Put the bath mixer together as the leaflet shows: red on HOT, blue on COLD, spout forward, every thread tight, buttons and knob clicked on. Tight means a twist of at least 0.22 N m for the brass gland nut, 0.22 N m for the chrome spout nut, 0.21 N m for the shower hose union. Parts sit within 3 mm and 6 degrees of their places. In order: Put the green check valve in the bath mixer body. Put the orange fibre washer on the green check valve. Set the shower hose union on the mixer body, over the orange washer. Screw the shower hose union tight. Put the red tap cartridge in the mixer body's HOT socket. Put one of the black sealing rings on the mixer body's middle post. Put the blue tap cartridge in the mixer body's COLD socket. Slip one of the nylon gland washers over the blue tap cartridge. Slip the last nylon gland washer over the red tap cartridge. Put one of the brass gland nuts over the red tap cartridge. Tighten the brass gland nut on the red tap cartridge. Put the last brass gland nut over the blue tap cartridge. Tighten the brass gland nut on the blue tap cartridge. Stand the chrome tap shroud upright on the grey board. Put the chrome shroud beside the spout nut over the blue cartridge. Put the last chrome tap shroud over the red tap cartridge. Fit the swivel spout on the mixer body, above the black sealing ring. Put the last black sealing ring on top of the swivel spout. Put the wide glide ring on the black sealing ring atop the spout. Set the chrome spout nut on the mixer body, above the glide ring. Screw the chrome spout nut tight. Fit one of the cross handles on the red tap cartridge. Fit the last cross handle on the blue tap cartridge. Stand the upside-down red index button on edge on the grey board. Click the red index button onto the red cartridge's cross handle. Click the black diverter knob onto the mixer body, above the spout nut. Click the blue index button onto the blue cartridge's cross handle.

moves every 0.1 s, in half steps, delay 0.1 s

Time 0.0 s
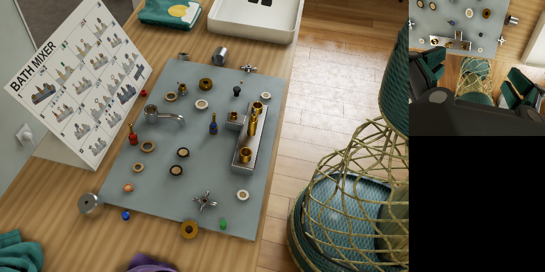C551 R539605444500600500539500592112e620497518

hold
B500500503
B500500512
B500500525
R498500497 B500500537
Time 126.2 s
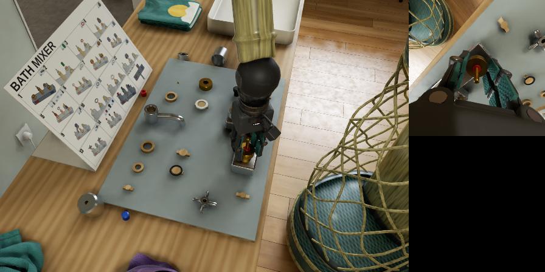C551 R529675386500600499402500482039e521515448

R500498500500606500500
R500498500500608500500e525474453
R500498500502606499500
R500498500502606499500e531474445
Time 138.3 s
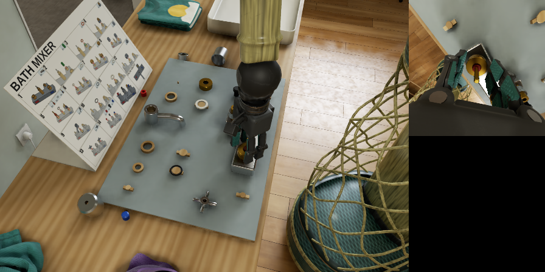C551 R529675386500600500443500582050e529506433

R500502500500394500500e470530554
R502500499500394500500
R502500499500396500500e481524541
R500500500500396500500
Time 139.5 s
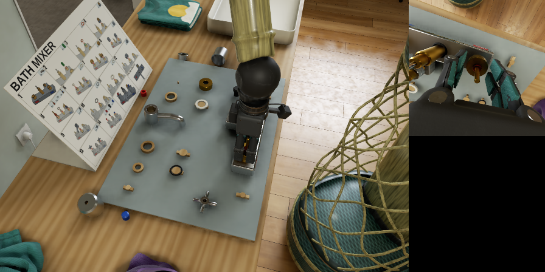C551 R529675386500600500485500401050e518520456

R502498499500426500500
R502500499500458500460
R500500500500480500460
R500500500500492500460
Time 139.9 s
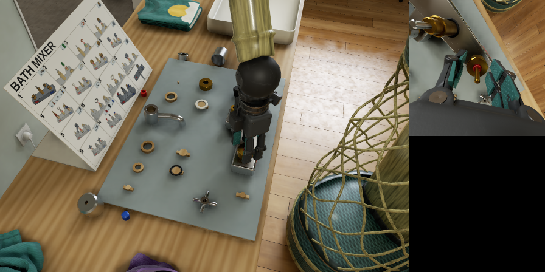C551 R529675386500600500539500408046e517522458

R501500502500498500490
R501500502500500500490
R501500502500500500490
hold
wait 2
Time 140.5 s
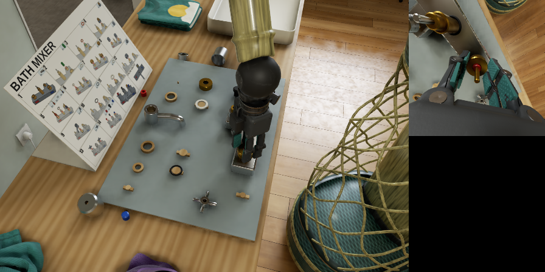C551 R529675386500600500543500410039e517522458

R501500502500544500500e501498497
R501500502500588500500e501498494
R501500502500604500500
R501500502500606500500e506488484
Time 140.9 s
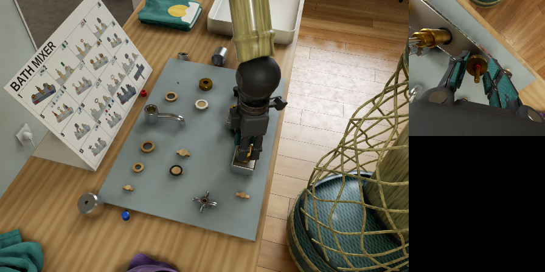C551 R529675386500600500503500400039e517521457

R501500502500606500500e506488484
R501500502500604500500e508488483
R501500502500604500500e509486480
R501500502500606500500e509484477
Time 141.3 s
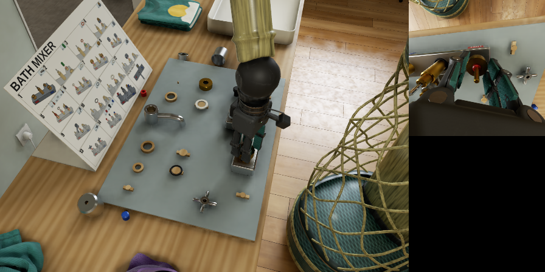C551 R529675386500600500432500427039e519519454

R501500502500606500500
R501500502500604500500e514480470
R500500500503604501500e514482470
R500500500502606499500
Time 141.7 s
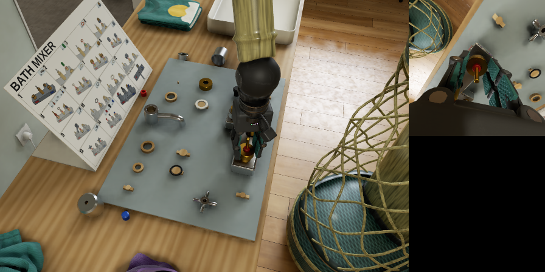C551 R529675386500600499400500497039e521515448

R500498500500604500500e521476458
R500498500501602502500e523474455
R500498500501602502500
R500498500500604500500
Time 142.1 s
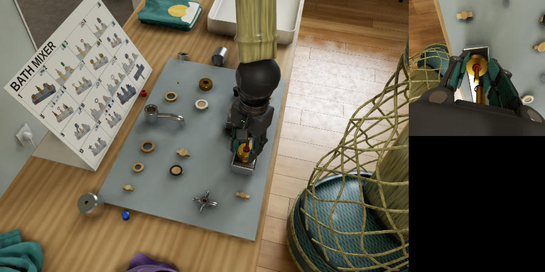C551 R529675386500600499428501569039e525510440

R500498500500604500500e536472437
R500498500501602502500
R500498500503602501500e539476438
R500498500502602499500
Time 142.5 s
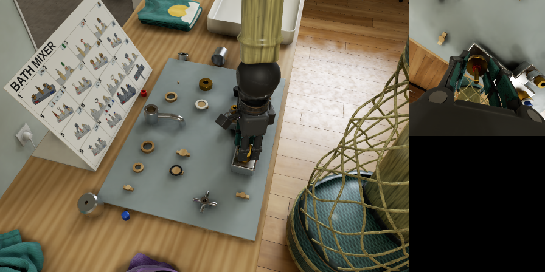C551 R529675386500600499498501600039e533504426

R500498500502602499500
R500498500503604501500e535488447
R500498500503602501500
R500498500502600499500
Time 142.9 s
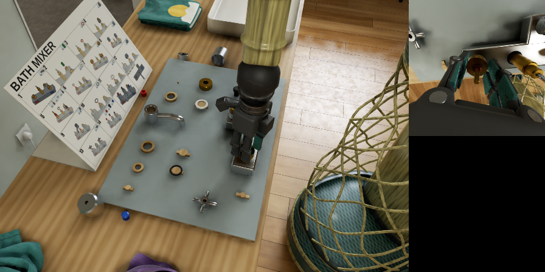C551 R529675386500600499570500572039e540501415

R500498500500590500500
R500498500500576500500
R500498500500560500500
R500496500500546500500e508500490
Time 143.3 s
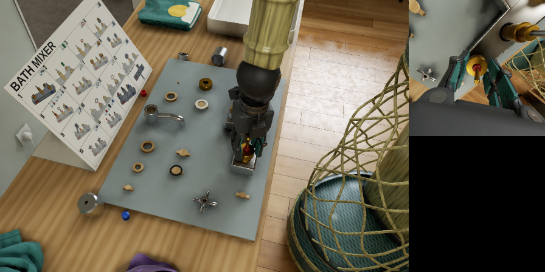C551 R529675386500600500599500515039e545500408

R500496500500534500500
R500496500500524500500
R500496500500514500500
hold
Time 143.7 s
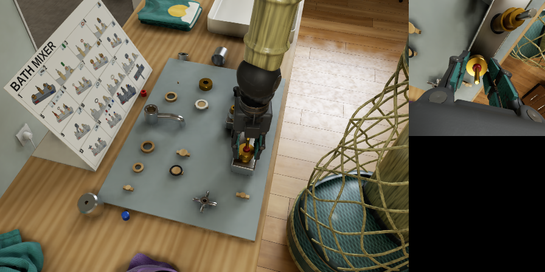C551 R529675386500600500600500493039e547500406

hold
R500496500500506500500
R500496500500512500500
R500496500500514500500
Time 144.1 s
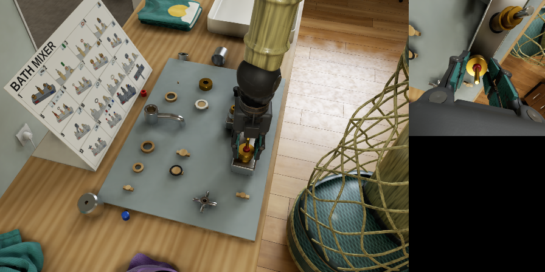C551 R529675386500600500600500490039e547500406

R500496500500512500500
R500496500500508500500
hold
hold
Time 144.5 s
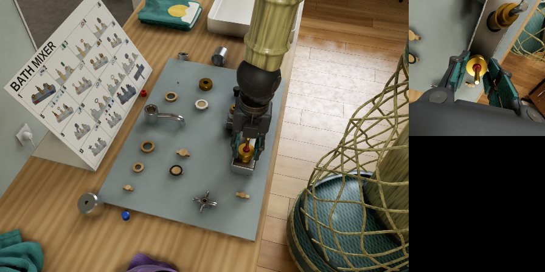C551 R529675386500600500599500484039e548500405

R500496500500504500511
hold
R500496500500502500500
hold
hold
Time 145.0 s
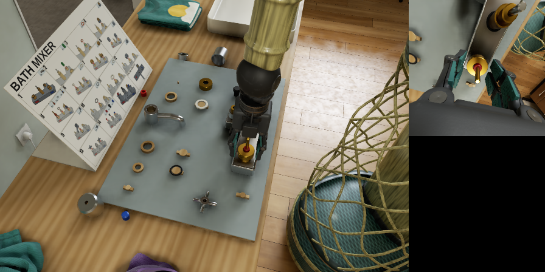C551 R529675386500600500599500483050e548500405

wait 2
R502500499
R502502499
hold
R500502500
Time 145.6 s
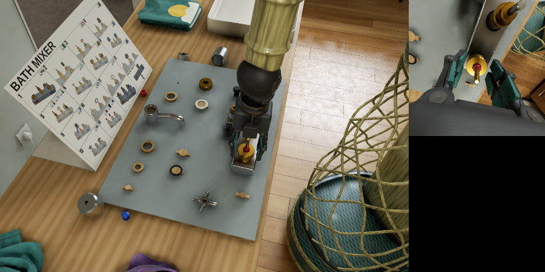C551 R530675386500600500599500483050e548500405

hold
hold
R500490500
R502478499
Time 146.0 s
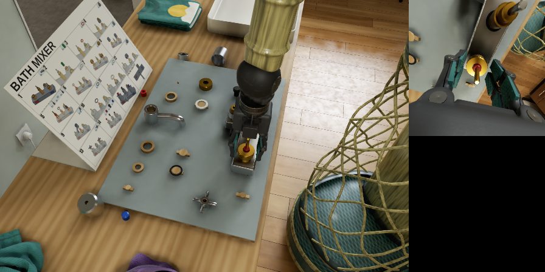C551 R529675386500600500599500483050e548500405

R502466499e508472521
R501456502
R501448502
R498444504500498500508
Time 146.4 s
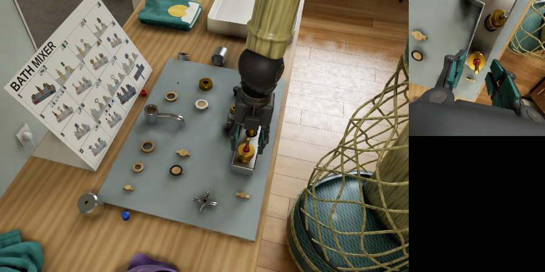C551 R530667386500600500599500483050e550495409

R491444523500486500500
R485448547502472499500
R481462559502466499500
R480476562500464500500
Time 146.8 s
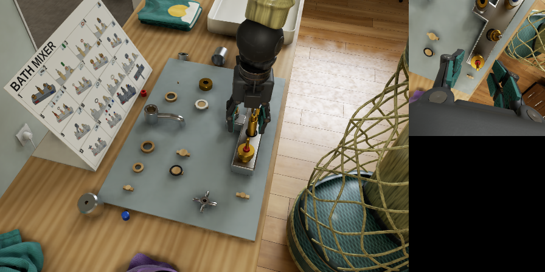C551 R527655393499600500600501497058e552484419

R481492557500462500500e471492570
R483502548502462499500e469502563
R484510550502462499500e471508551
R484516553500464500500e474512545
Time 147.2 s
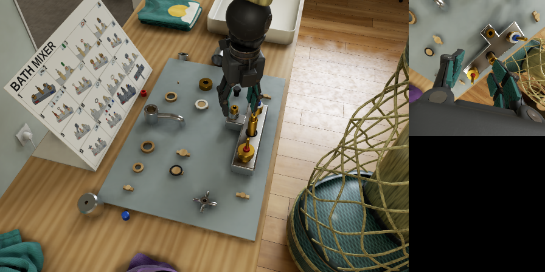C551 R523654405500600500597500526058e547482434

R482520554500464500500
R482524554500464500500
R481526557502462499500
R481526557503462501500
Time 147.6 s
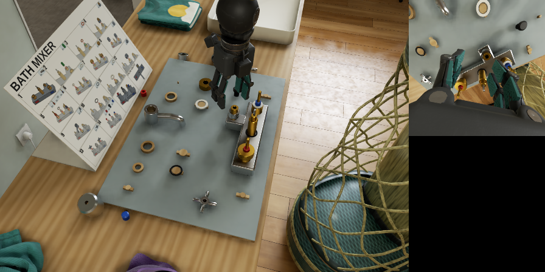C551 R519659417500600499585500552058e540486444

R483524556501464502500
R485524555500464500500e475522551
R482524554500462500500e474524557
R481526557500462500500e477524553
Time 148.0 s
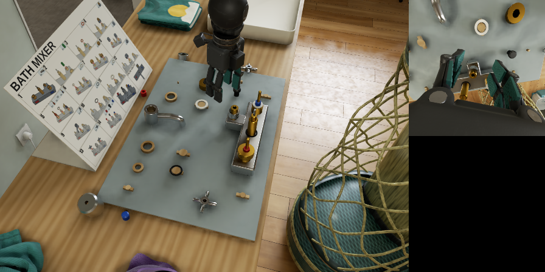C551 R515664429500600500567500574058e534491455

R481526557501464502500e478524552
R482524554501464502500e480524555
R482524554500462500500e483526558
R483524556500462500500e485526559
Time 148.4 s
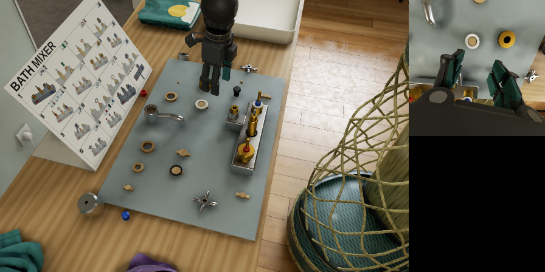C551 R511670441500600500543500590058e529496468

R484524550503462501500e487526558
R486522545501464502500e490526556
R486520542500464500500e492526555
R486520542500468500500e493524552
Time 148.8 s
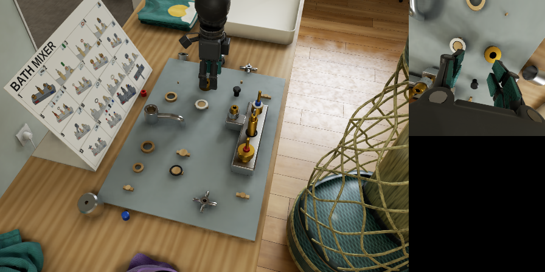C551 R507675452500600500516500599058e526502482

R488524541500478500500e492526543
R489524538501486502500e493524533
R492514524e496514517
R498504508500498500500e498504501
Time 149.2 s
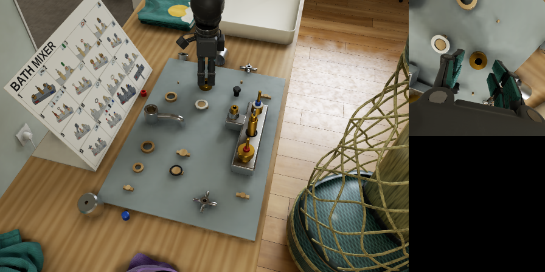C551 R504680460500600500500500600058e524508493

Re500500496
hold
hold
hold
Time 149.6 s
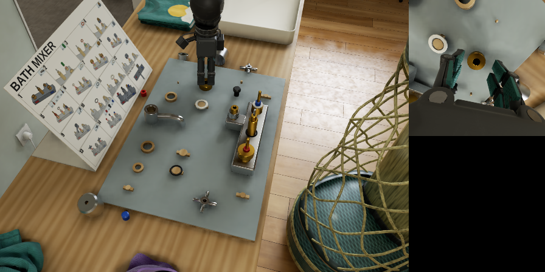C551 R504681461500600500500500600058e524509493

R501512497
R502524496
R501528497e487522475
R500526500e487520480
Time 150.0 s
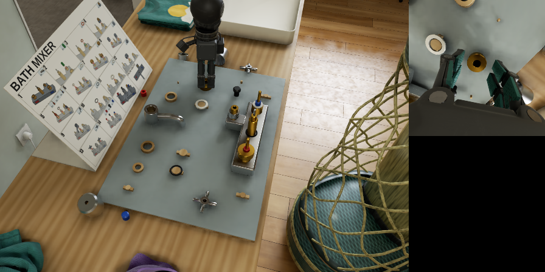C551 R505684460500600500500500600058e523510490

R500524500e488518481
R500518500e490514480
R502512499e494508487
Re498502494
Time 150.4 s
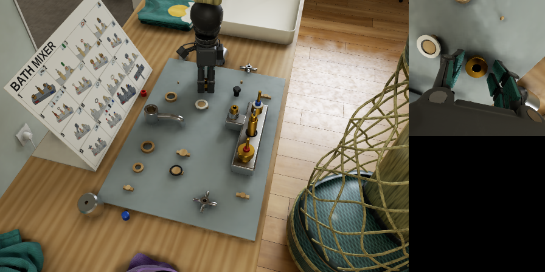C551 R504689461500600500500500600058e520515486

hold
R500498500500500500460
R500498500500500500460
R502498499500500500460
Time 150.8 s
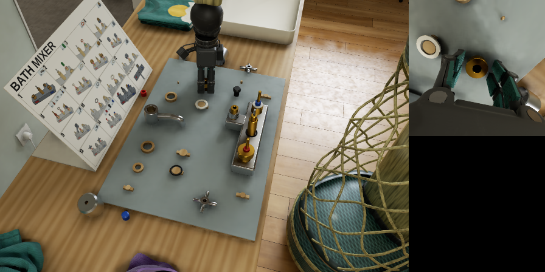C551 R504689461500600500500500600048e520515486

R502500499500500500460
hold
hold
R500492500
R502482499
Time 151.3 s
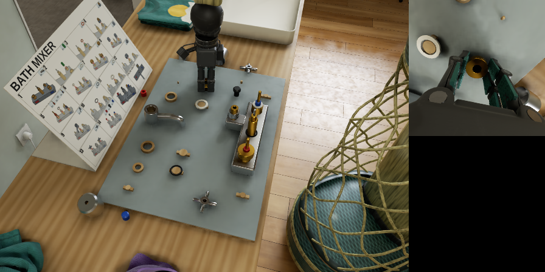C551 R505689460500600500500500600039e520515486

R509474492
R518466484502498499500e514470491
R527450471503494501500e521454484
R538434462500492500500e530440484
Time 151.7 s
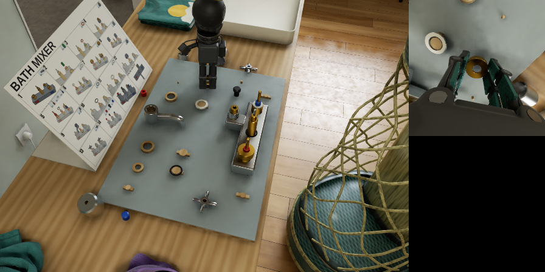C551 R506684459500600500499500600039e522510485

R544428458500492500500e536434482
R549428455500492500500e537438488
R553436450502490499500
R557444445501488497500
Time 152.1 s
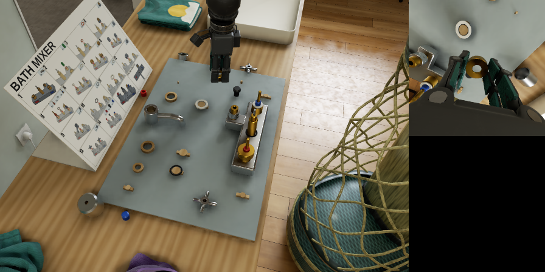C551 R516669450499600500493500600039e530496480

R563458439499486498500
R566470437500484500500e528462421
R568482436500482500500e527472405
R563492439499484498500e527482397
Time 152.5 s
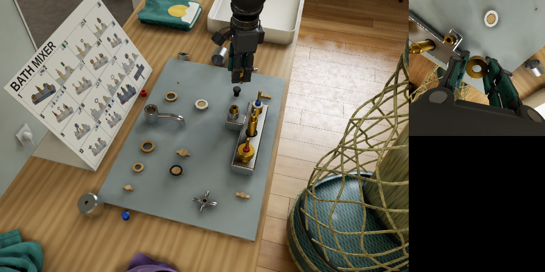C551 R529659438499600501483499598039e537485465

R548502453499490498500e513496428
R535508469499494498500e494512483
R518508487e488512507
Re495506508
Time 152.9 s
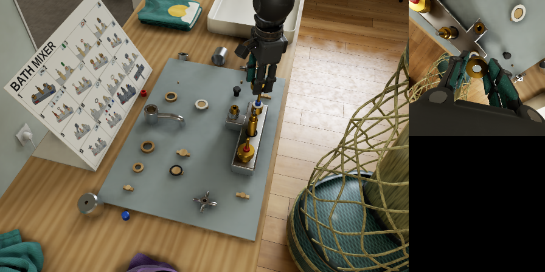C551 R540659427500600501474499597039e541483450

hold
hold
hold
R500500500
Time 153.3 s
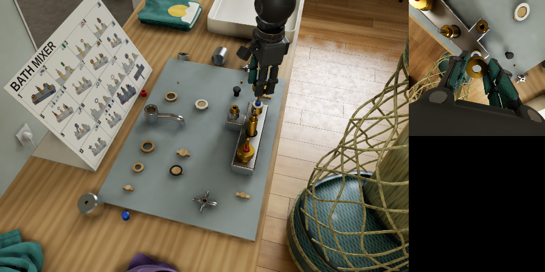C551 R541660427500600500474500597039e540484451

R500510500
R501530497
R501542497
R499544498
